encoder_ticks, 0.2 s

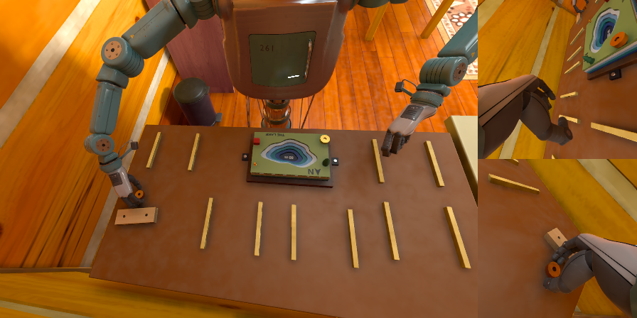R joints 69 59 -86 53 117 -37 -43, 559 -489 19, 0 1 -100, 94 34 0, 41, tips 15 19 124, 24 74 125, 7 75 126. L joints 95 94 -114 132 38 -22 15, 416 328 139, 45 10 -89, -65 72 -24, 28, tips 16 -17 107, 16 -76 107, 6 -43 74. Torso joints 376. Base. Camera 745 -11 722, -44 -16 -89, -11 99 -12
2832,2718,1072,2654,3379,1630,1557,41,15,19,124,24,74,125,7,75,126,3127,3119,752,3551,2478,1798,2214,28,16,-17,107,16,-76,107,6,-43,74,376,0,0,2048

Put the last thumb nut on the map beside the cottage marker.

2828,2715,1075,2649,3381,1631,1553,41,15,18,124,24,75,125,7,75,126,3127,3119,752,3551,2478,1798,2214,28,16,-17,107,16,-76,107,6,-43,74,376,0,0,2048
